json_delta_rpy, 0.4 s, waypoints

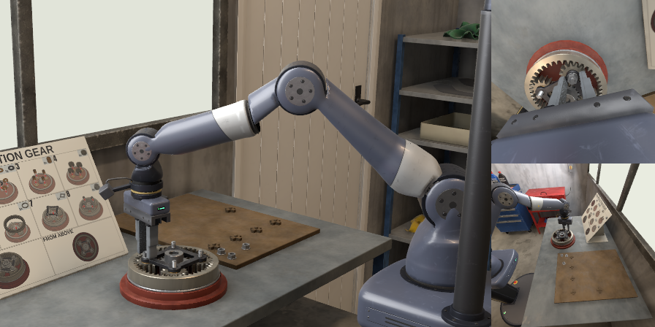R 575 331 85, 0 0 -100, 98 -22 0, 27. Base. Camera -532 1414 673, 60 -76 -25, -78 -62 2

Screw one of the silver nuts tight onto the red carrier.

{"arm": {"rotation": {"roll": 0.0, "pitch": 0.2, "yaw": 54.5}}}
